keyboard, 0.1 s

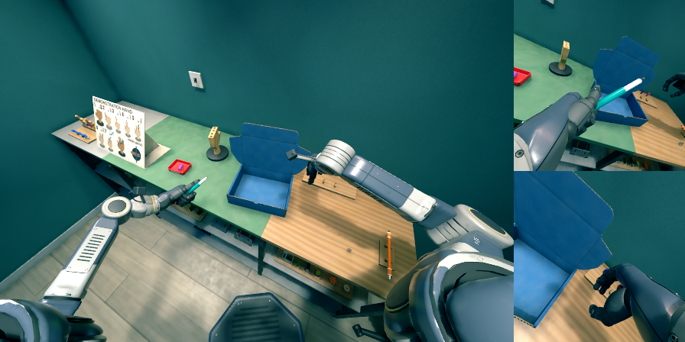R 200 491 409, 0 100 0, 26 0 97, 27, tips 15 26 124, 24 68 125, 6 67 126, -10 40 66, -21 39 59. L -206 543 333, 86 49 -11, -9 -7 -99, 0, tips 54 -100 78, 23 -46 56, 5 -43 52, -12 -41 46, -29 -39 49. Base. Head -5 48. Camera 1483, 0 74 67, 100 0 0

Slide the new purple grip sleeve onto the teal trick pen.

R> d5 f1 w2
